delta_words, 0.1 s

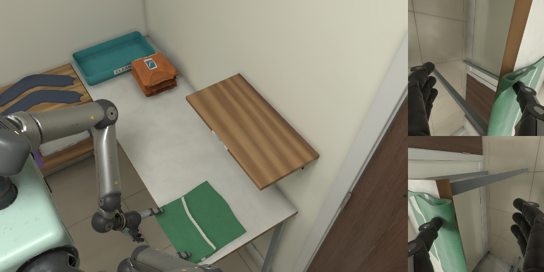R -90 1390 520, 55 76 34, -65 65 -40, 110, tips 0 -63 146, 23 64 147, 0 64 146, -23 64 147. L -199 1394 688, 55 76 35, 64 -65 41, 120, tips 0 68 146, 23 -70 147, 0 -70 147, -23 -70 147. Base. Camera 2130, 1 78 62, 100 -1 0

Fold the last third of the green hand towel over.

R right 1 up 1 tipaway 0 close 1t500501500i500500500m500500500r500500500 L right 0 close 3t500497501i500500500m500500500r500500500 B500500500
